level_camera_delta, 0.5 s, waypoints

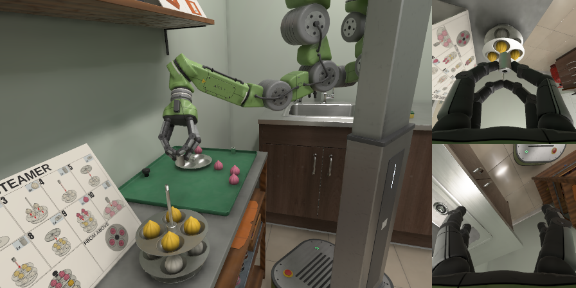R 492 278 1496, 0 100 0, -78 0 -63, 126, tips 18 -74 147, 18 74 147, -18 74 147, -18 -74 147. L -112 251 642, -5 80 -60, 100 0 -9, 16, tips 19 17 146, 18 -15 146, -18 -6 142, -18 5 142. Base. Camera 490, -2 33 94, 100 5 0

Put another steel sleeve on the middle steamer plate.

R500500499500500500500r500500500 L485473369500510500485t500484493i500523490m500513494r500488493 B500500500
